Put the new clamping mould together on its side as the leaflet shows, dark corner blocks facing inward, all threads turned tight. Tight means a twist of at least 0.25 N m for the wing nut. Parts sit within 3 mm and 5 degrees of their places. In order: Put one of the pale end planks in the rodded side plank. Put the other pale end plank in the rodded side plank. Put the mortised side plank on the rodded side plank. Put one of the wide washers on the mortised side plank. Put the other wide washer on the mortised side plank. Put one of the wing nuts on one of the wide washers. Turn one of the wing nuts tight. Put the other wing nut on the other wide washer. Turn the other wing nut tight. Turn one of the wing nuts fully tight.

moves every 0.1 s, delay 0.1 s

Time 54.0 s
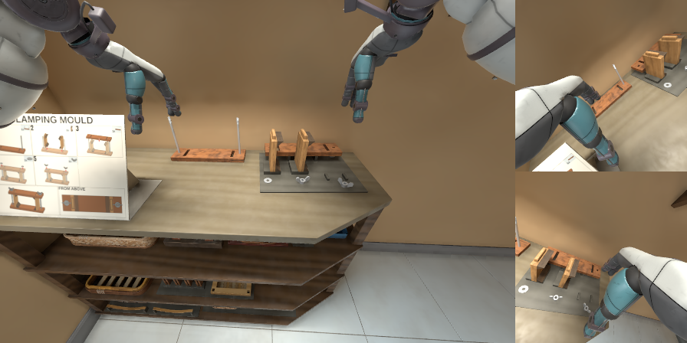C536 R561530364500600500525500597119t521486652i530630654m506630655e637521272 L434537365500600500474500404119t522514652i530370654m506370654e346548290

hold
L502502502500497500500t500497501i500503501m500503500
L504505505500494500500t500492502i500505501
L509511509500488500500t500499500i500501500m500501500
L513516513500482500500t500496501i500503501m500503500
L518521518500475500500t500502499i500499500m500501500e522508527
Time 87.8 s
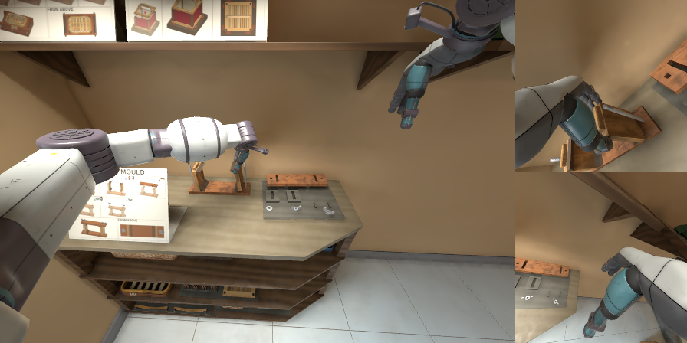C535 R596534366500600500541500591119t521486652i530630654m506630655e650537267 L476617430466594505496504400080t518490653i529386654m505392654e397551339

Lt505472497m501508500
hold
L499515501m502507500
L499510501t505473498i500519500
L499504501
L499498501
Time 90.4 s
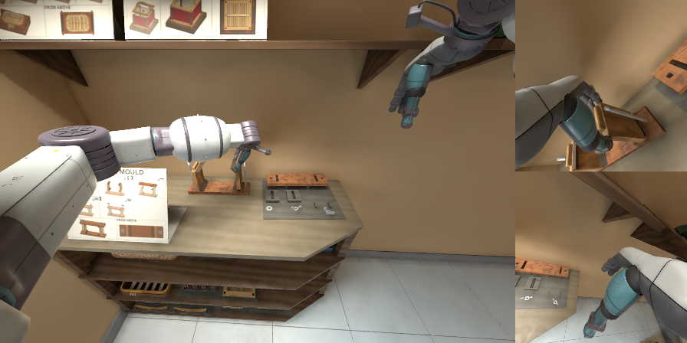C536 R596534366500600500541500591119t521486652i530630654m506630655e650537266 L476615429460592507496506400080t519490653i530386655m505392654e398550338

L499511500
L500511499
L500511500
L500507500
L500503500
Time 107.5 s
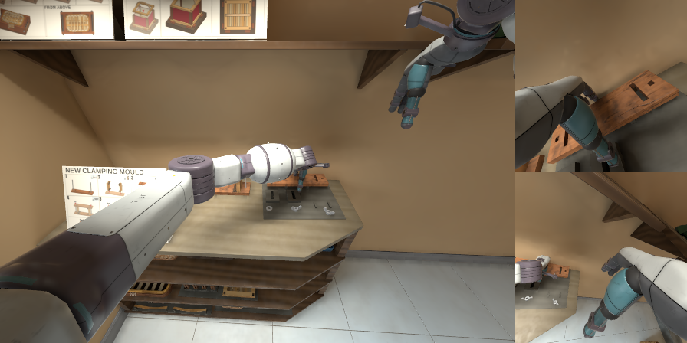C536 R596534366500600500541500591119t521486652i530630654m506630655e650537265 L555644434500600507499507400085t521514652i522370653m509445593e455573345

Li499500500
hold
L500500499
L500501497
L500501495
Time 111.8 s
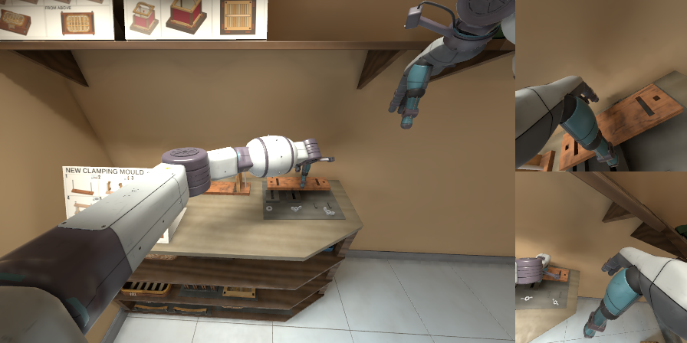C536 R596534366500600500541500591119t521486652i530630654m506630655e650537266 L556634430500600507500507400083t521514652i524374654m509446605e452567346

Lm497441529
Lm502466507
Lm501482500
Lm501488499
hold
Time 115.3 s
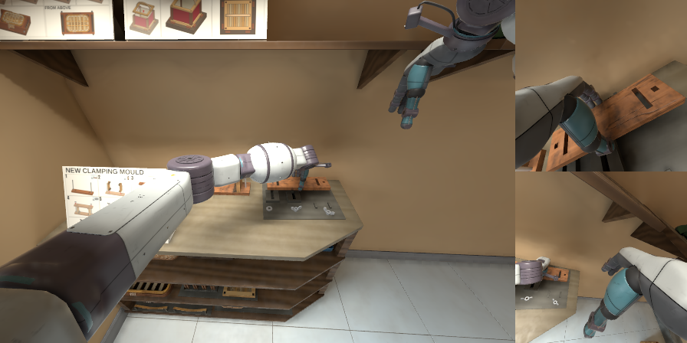C536 R596534366500600500541500591119t521486652i530630654m506630655e650537266 L555644430500600504499504400087t522494653i530387654m506387654e455572345

Lt500485500i500508501m500502500
Lt501473499i500516501m500506500
Lt502466497i500523500m500511500
hold
Lm500511499
hold
L500501499t502467496
L500492498e496493502
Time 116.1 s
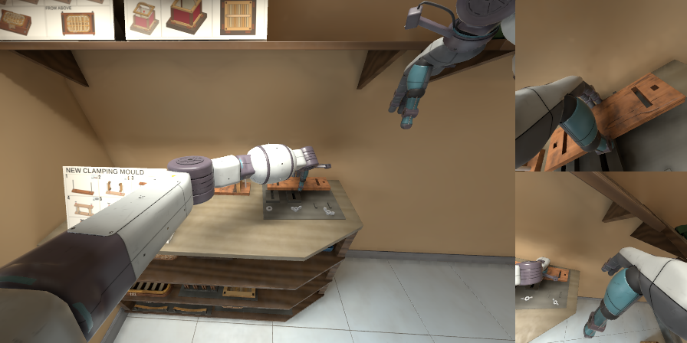C536 R596534366500600500541500591119t521486652i530630654m506630655e650537266 L555644430500600504499504400084t521491653i530387655m506387654e455573345

L498479497e492486504
L492459495500501500500e482479506
L484446491e472475505
L475441487500501500500e464473505
L470440487500501500500e460472503
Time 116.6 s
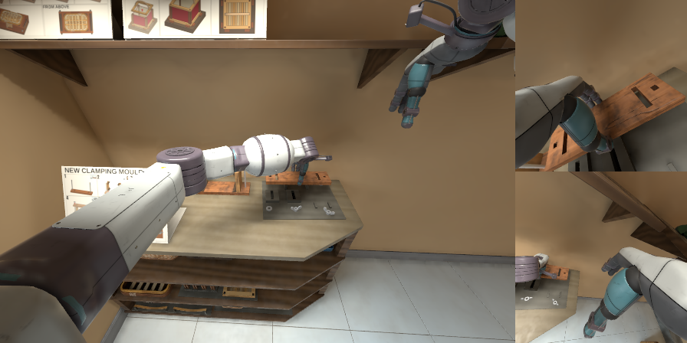C536 R596534366500600500541500591119t521486652i530630654m506630655e649537265 L552631427500600504498504400084t522491653i530387655m506386654e447566346

L464444489499501500500e457473501
L459449491499501500500e455475498
L452454494499501500500e452478495
L447459497499501500500e450481492
L441468501e449485489
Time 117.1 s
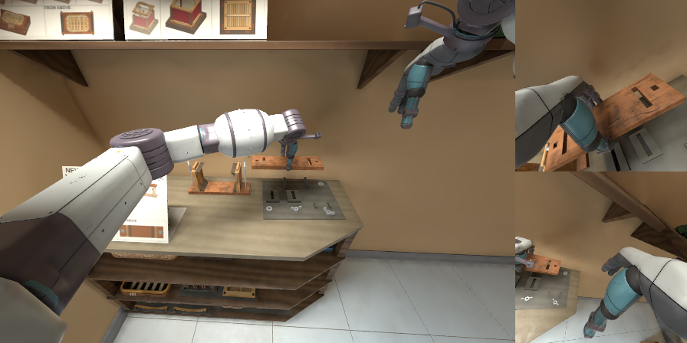C536 R596535366500600500541500591119t521486652i530630654m506630655e650537265 L533604423501600505497505400084t522491653i530387655m506386654e425553346

L438475504e449489487
L436483507e450493484
L435491509e452497482
L434495510e454497480
L435498509e455499478
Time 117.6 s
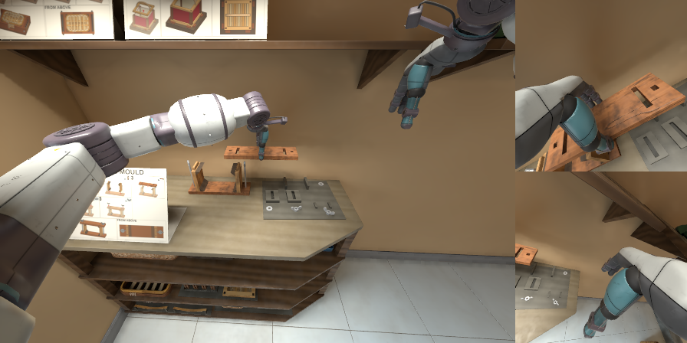C536 R596534366500600500541500591119t521486652i530630654m506630655e650537265 L502593425501600504496504400084t522491653i530387655m506386654e399548339

L435500507e456500476
L434501506e458500475
L434504504e459501473
L435504503e462501472
L436507501e464501471
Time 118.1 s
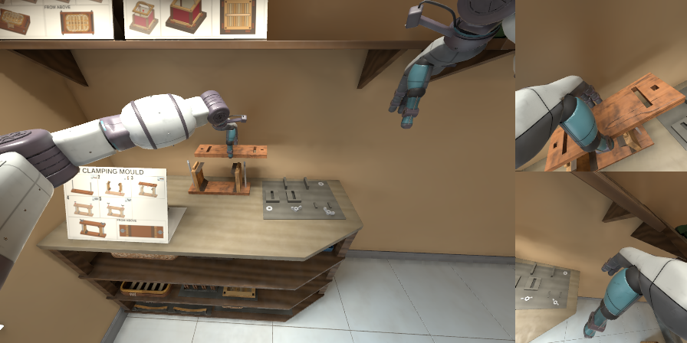C536 R596534366500600500541500591119t521486652i530630654m506630655e650537265 L468594429501600504496504400084t522491653i530387655m506386654e376548326

L438509500e466501471
L445515498500500501500e471503474
L456515499e478503479
L471511500e487501487
L483507500
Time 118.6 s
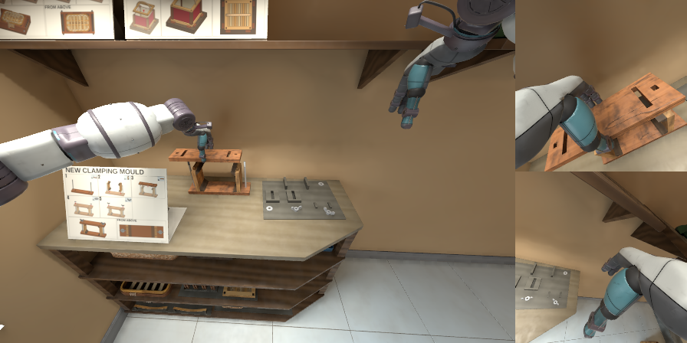C536 R596534366500600500541500591119t521486652i530630654m506630655e650537265 L438600429500600504496504400084t522491653i530387655m506386654e361550312

L494503500
L498500500
hold
hold
hold
hold
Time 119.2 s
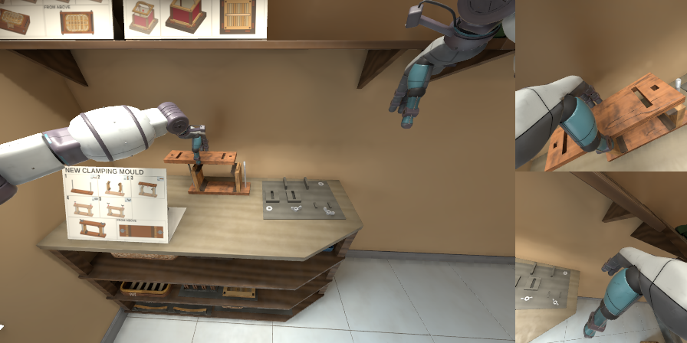C536 R596534366500600500541500591119t521486652i530630654m506630655e650537265 L433603429500600504496504400084t522491653i530387655m506386654e359550310

hold
L509499500
L518500501
L526500502
L529500503
L529501503
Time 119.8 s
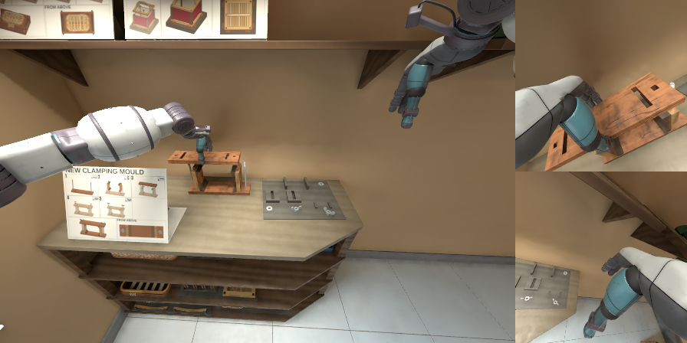C536 R596534366500600500541500591119t521486652i530630654m506630655e650537266 L439603429500600504496504400084t522491653i530387655m506386654e362551313

L525503502
L515505501
L506507500500500499500t503467496i499523499e503501502
L500509500
L499509500
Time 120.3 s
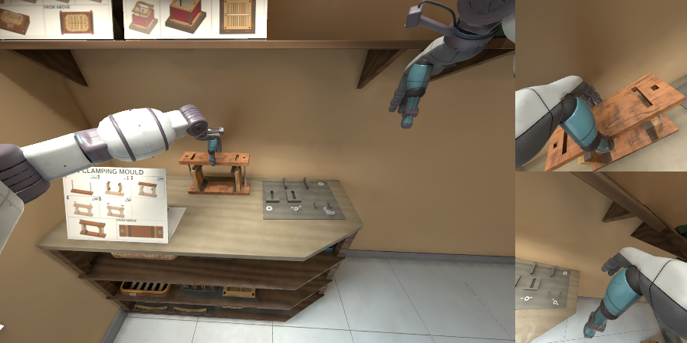C536 R596534366500600500541500591119t521486652i530630654m506630655e650537265 L450606430500600503496503400083t522491653i530387655m506386654e367553318

L499512499
L500512500
L500511500
L501510499
L500510499
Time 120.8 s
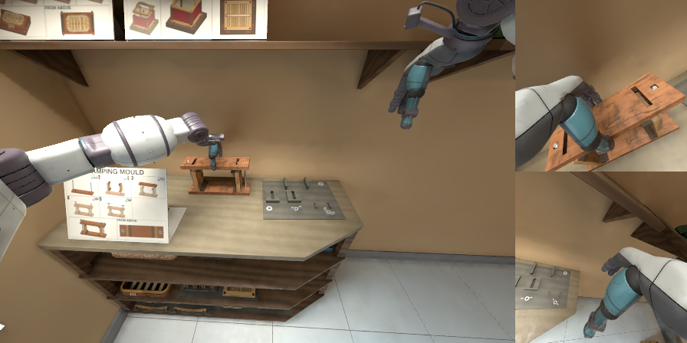C536 R596535366500600500541500591119t521486652i530630654m506630655e650537265 L449613431501600503496503400083t522491653i530387654m506387654e367555318

L500510499
L500506500
hold
hold
hold
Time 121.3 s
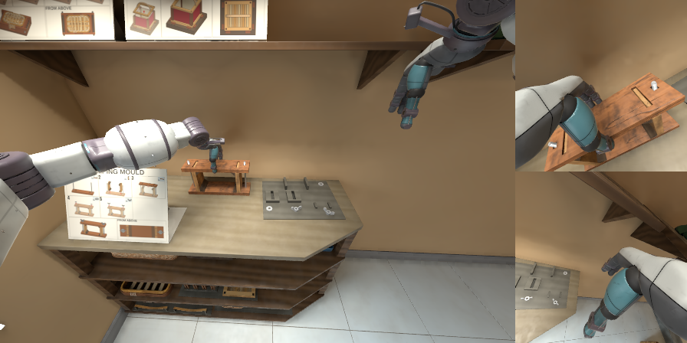C536 R596535366500600500541500591119t521486652i530630654m506630655e650537266 L449616431501600503496503400083t522491653i530387654m506387654e367556319

Lt502475498i500517500m500508500
Lt500492500i500506500m500503500
L500500500t500501500i500499500m500499500
hold
L500499500m500499500
L500497500t501500500i500499500m500499500
L500491500t500502500i500497500m500497500e500493501
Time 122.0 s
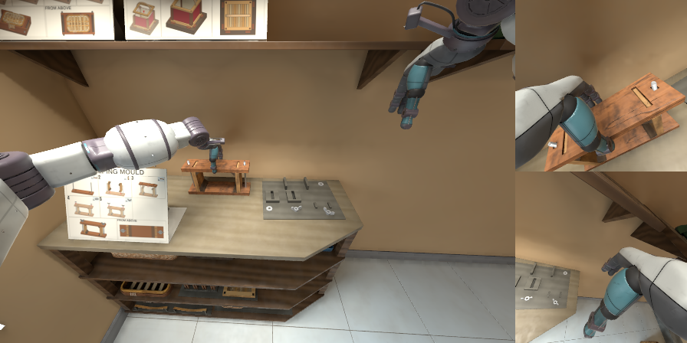C536 R596535366500600500541500591119t521486652i530630654m506630655e650537266 L450616431501600503496503400088t522494653i530385654m506385654e367556318

L500484500t500508500i500494500m500494500
L501478500t499513499i500492500m500491500
L503476499t499512500i500495501m500491500
L509476498t500506500i500496500m500495500
L515479497t500501500i500499500m500499500
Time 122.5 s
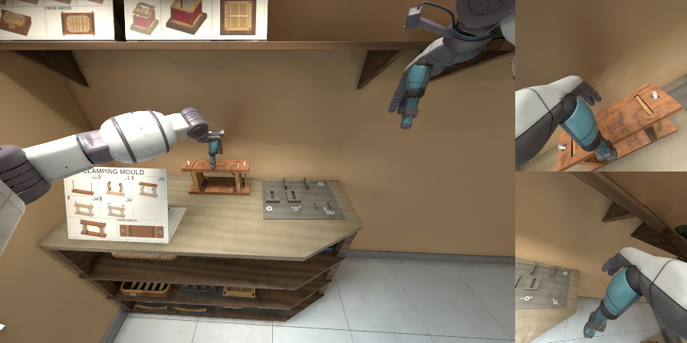C536 R596535366500600500541500591119t521486652i530630654m506630655e650537266 L450606430501600504496504400112t521508653i530376655m506374654e367553319

L517486498i500501500m500502500
L515490498
L509496499m500502500
hold
hold
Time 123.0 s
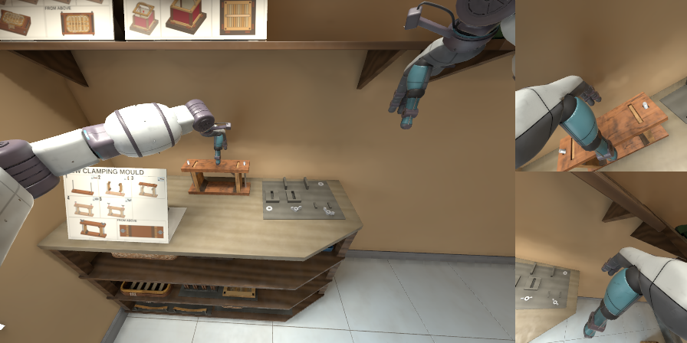C536 R596535366500600500541500591119t521486652i530630654m506630655e650537266 L457601429501600503496503400110t521507653i530377655m506376654e370552321

hold
hold
Lt500501500i499499500m500508500
Lt500503500i496497500m500530492
Lt500505500i493495499m501556469
Lt500505499i493496498m502554450
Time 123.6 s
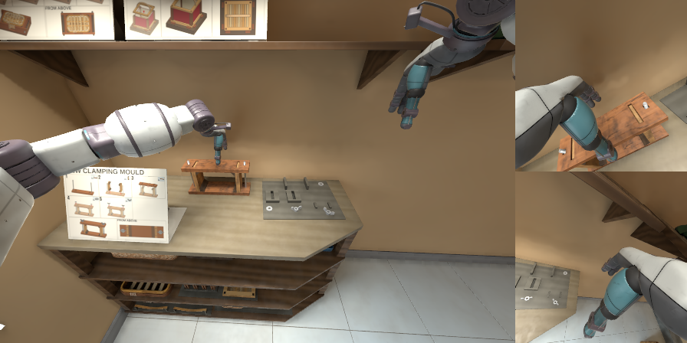C536 R596535366500600500541500591119t521486652i530630654m506630655e650537266 L457601429501600503496503400106t521509653i528375655m506389653e370552321

Lm503534452
Lm502512472
Lm501503489
Lm500501496
L501500499500501500500t500499500i499502500
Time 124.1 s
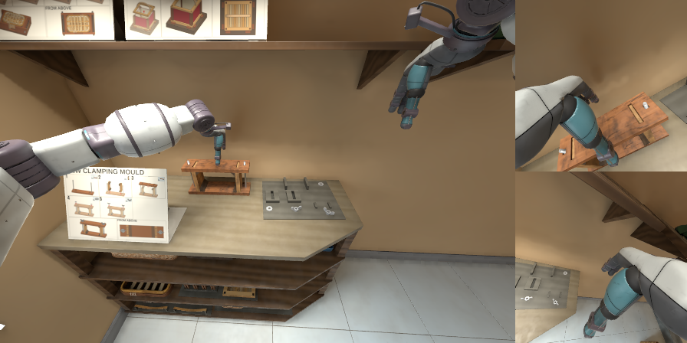C536 R596535366500600500541500591119t521486652i530630654m506630655e650537266 L457601429501600503496503400083t521513652i522375654m509445595e370552321

L507500497500504500500t500496501i499506500
L515500494499508500500t500492501i500507500e502497502
L527500490499515500500t500490501i500506499e504497504
L537500486500521500500t500489500e506499505
L547502480500527501500t500490500i500505499e509502507
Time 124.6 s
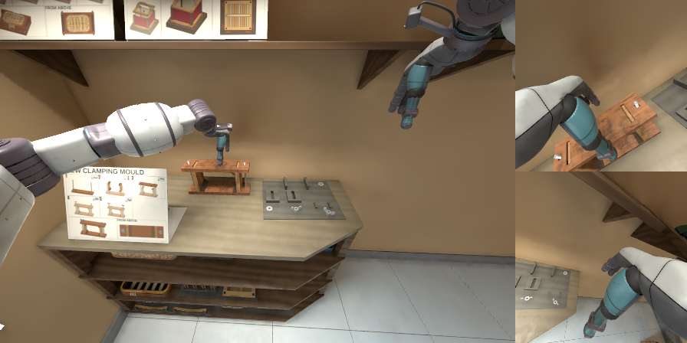C536 R596534366500600500541500591119t521486652i530630654m506630655e650537266 L463601427501600503484503401068t521505653i521386656m508446593e371551322

L552504475499531501500t500490500i500507500e512503509
L553512470499533500500t500490500i500510495e513507509
L552519468499534500500t500490497i501510490e514510509
L547527468499533500500t501490490i502509486e516514509
L544534468498531500500t502489483i503508485e518518510
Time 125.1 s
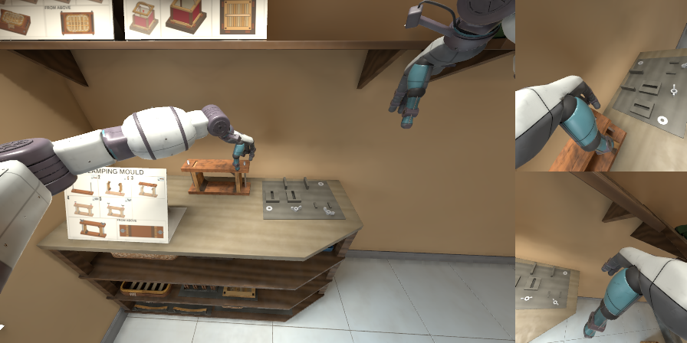C536 R596534366500600500541500591119t521486652i530630654m506630655e650537266 L489605414500600502435502424045t521489653i522400650m508446593e377553327

L540538470498528500500t502492484i501504492e519520509
L538540472499525500500i501504496e520521509
L532535476499521499500t501495496i501504499e519519508
L525529480499517499500t500496499
L516520486499511500500
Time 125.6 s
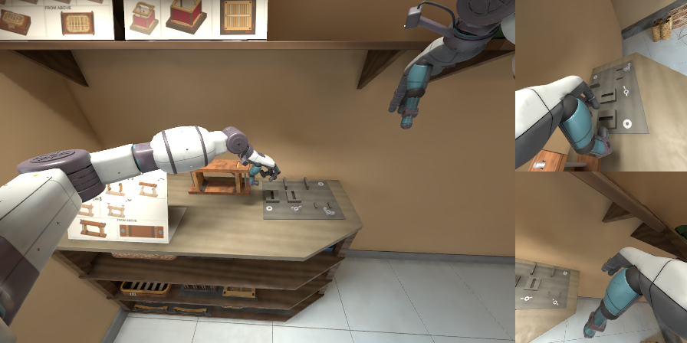C536 R596535366500600500541500591119t521486652i530630654m506630655e650537266 L509623398500600501407500462027t524476634i525410636m508446593e387562331

L510511491500507500500t500502501
L505505495t500499499i500504499m500500498
L501502498i499500500m500499500
Lt500498499i500499500
Lm500500501
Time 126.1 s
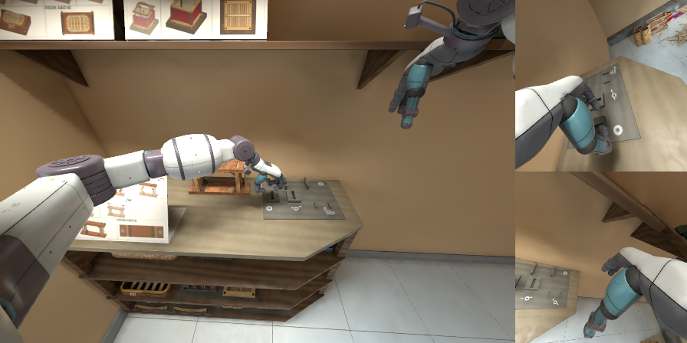C536 R596534366500600500541500591119t521486652i530630654m506630655e650537266 L514629394500600500404500474023t524472633i525413635m508445593e391566333

hold
hold
R500504501e499509504 L500505500e501512499
R500514502499500500500e496529513 L500515499499500500500e502537497
R500526503e493549521 L500526498e503560496
R501531503e492557523 L499531500499500501500e504568495
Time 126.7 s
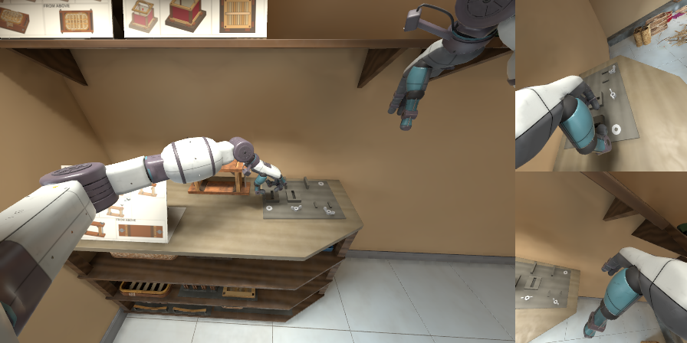C535 R595536365499600499541501591119t521486652i530630654m506630655e649539267 L514631393500600499404500474023t524472633i525411635m508446593e391570331

R500528502e491555521 L500529501e506565495
R500522499500500500500e491546519 L500522501e506555496
R499518497e493538516 L500518499e505548497
R499515497e497529511 L500515500501500500500e506546497
R499513498e499520508 L501514501e508545497
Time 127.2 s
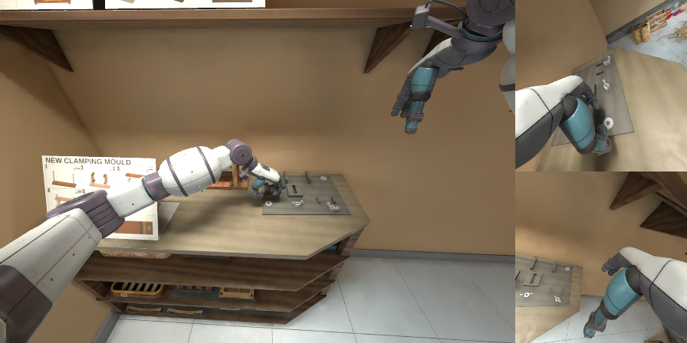C536 R594535360499600499541501591119t521486652i530630654m506630655e643551270 L512629386500600499404499474023t524472633i525411635m508446593e392586323

R500506499500500499500e501511505 L501507502501500500500e509537498
R500499499e501502502 L500500502e507521498
R499497499501500500500 L500498500
hold
hold
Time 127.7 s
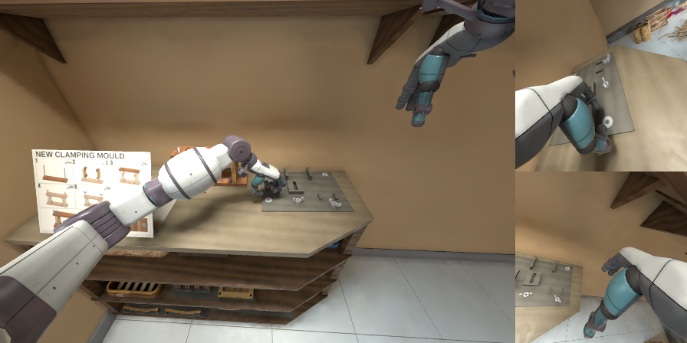C536 R593530357500600500541500591119t521486652i530630654m506630655e643550271 L512625385500600500403500474023t524472633i525411635m508446593e395595320

hold
L501509501
R500501500 L502517501
L502521501
L502520501
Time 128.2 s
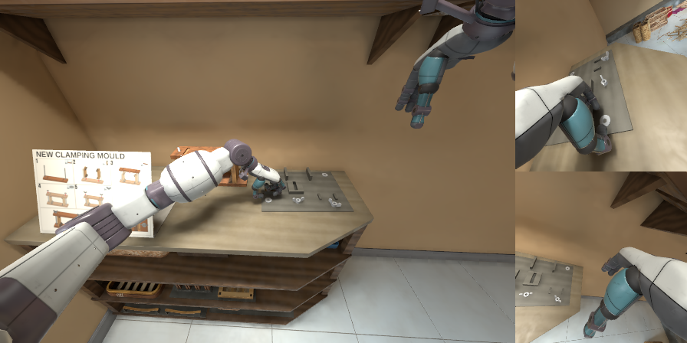C536 R593531357500600500541500591119t521486652i530630654m506630655e643550270 L512630385500600500404500474023t524472633i525411635m508446593e395597319

L501517500
L501513500
L500506500
hold
hold
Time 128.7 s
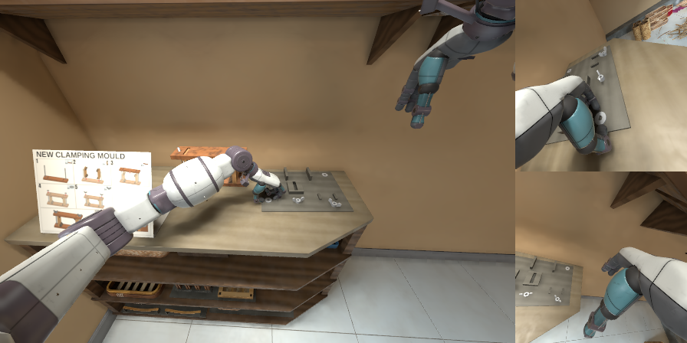C536 R593531357500600500541500591119t521486652i530630654m506630655e643550270 L513635386500600500404500474022t524472633i525412634m508446593e396599318

hold
Lt500497500i500502501
Lt500495500i500504501
hold
Li500504501
Li500504501
Lt500499500i500504500
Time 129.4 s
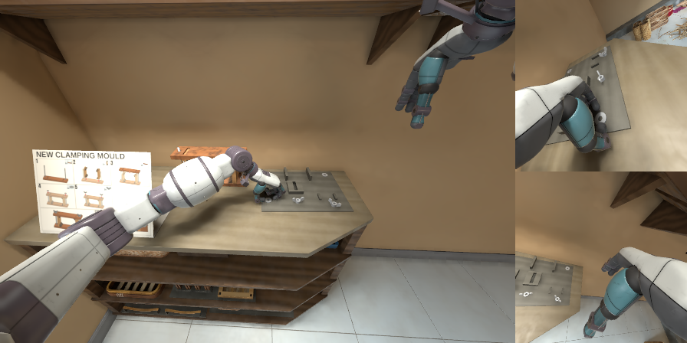C536 R593531357500600500541500591119t521486652i530630654m506630655e643550270 L513635386501600500404501474017t524467633i525414635m508446593e396600318

Lt500498500i501505500
Lt500497500
Li500504501
Lt500498500i500504501
Lt500498500i500504501
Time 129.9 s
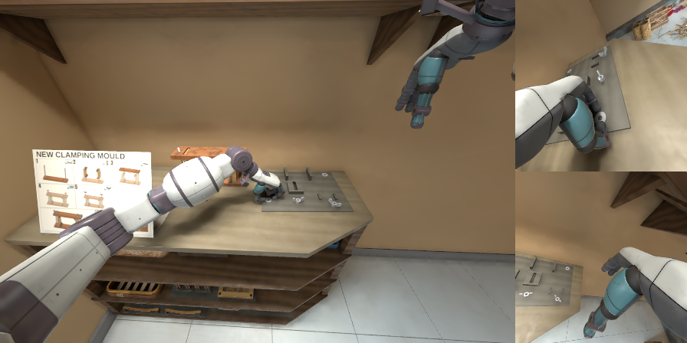C536 R593531357500600500541500591119t521486652i530630654m506630655e643550270 L513635386501600500404501474012t524464633i526418634m508446593e396599318

Lt500498500i501505500
Lt500501500i500501500
Lt500499499i500503499m500500497
Lm500501496
Lt500498499i500503499m500500496
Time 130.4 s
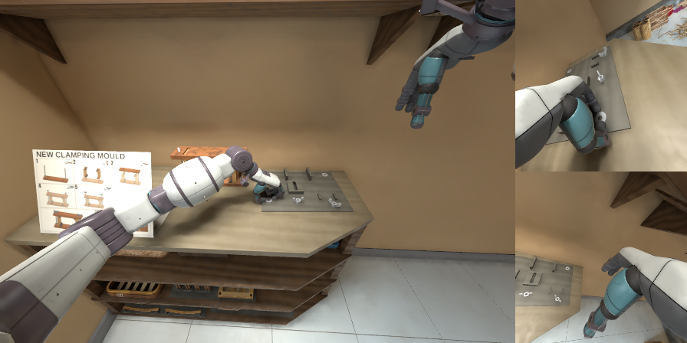C536 R593531357500600500541500591119t521486652i530630654m506630655e643550270 L513635386500600500404500474010t524464633i526420635m508446592e396599318

L498499499m500500496
L496491499500499500500m501500496
L490480498500498500500m501500496
L480470497500497500500i500502500m500500496
L470464497500496500500t500499500m500499498
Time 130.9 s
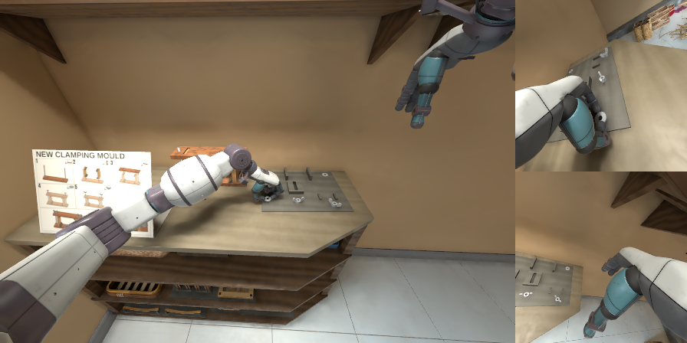C536 R593531357500600500541500591119t521486652i530630654m506630655e643550270 L511632385500600500404500472010t524464633i526420635m509446585e394598317

L462460499500495500500
L456458503500495500500t500498499m500500501
L454459507499495500500i500502499
L453461510499495500500t500497499i500503499e471474492
L453463514499494500500m500500499
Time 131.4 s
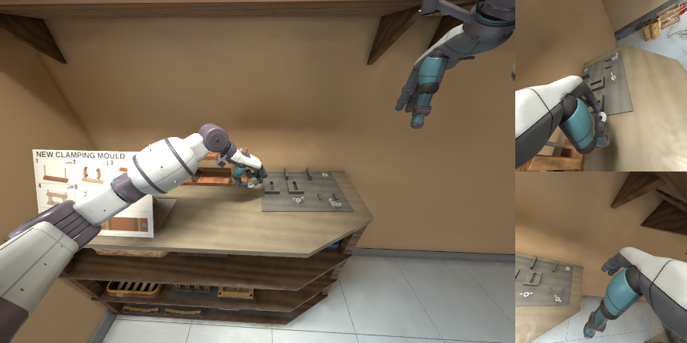C536 R593531357500600500541500591119t521486652i530630654m506630655e643550270 L491611386500600501407501464010t524464633i526421635m509445584e379588314

L452464517500494501500
L452466519499494501500
L452468521500494500500t500498499i500502499m500500501
L451470523500494500500
L451473525500493500500
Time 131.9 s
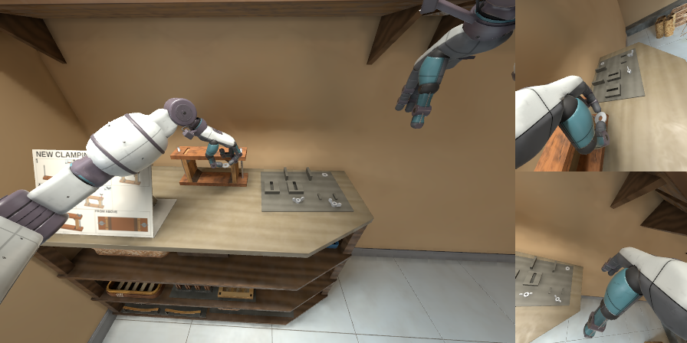C536 R593531357500600500541500591119t521486652i530630654m506630655e643550270 L466593395500600500411501455010t524464633i526421635m509445583e368577310

L451473527500492501500e490481498
L451477528500491501500e492482499
L450479530500490501500e494485499
L449484530500489500500e495488499
L448488530500486500500t500497499i500503499e494489497
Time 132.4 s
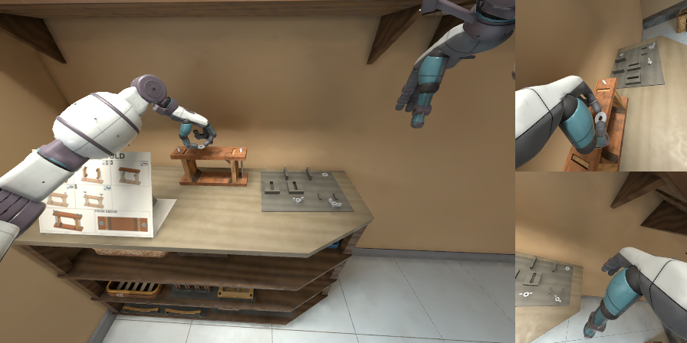C536 R593530357500600500541500591119t521486652i530630654m506630655e643550270 L441580409500600500419500442010t524464633i526421635m509445584e363568308

L447497529500483501500
L448505526501481501500m500500499
L454515521501481501500i501504498m500500498
L463520516501483501500m500499497
L475520510501487501500
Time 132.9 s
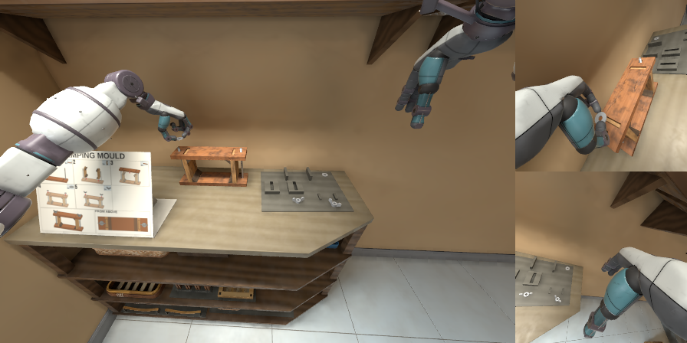C536 R593531357500600500541500591119t521486652i530630654m506630655e643550270 L414579423501600499439500421010t524464633i526421635m509445583e359565305

L486517506501492501500
L494510503501496501500
L497505501i500502499
Lt500498499m500501502
Lm500501503
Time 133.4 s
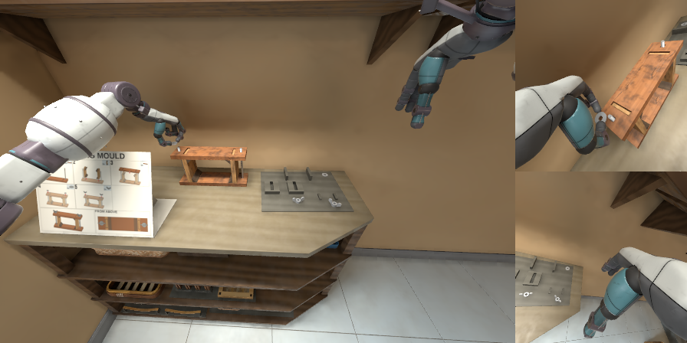C536 R593531357500600500541500591119t521486652i530630654m506630655e643550270 L406586426500600500450500413011t524464633i526421635m509444581e357566303

hold
Lm500500502
hold
hold
L505502497
L510504494
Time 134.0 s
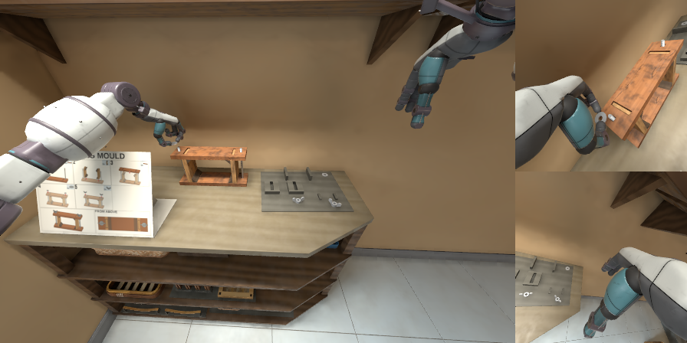C536 R593531357500600500541500591119t521486652i530630654m506630655e643550270 L406586426500600500450500413011t524464633i526421635m509445585e357566302

L511506494
L509506496
L505506499
L502504501
L500503502
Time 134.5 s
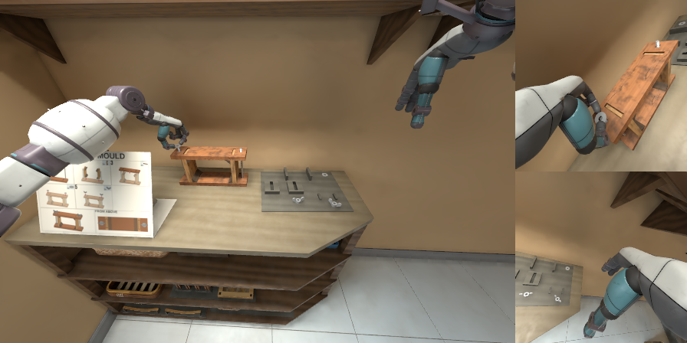C536 R593531357500600500541500591119t521486652i530630654m506630655e643550270 L410589424500600500450500413011t524464633i526421635m509445585e356567302

L500502502
L501502502
L501502501
L500503501
L499503500
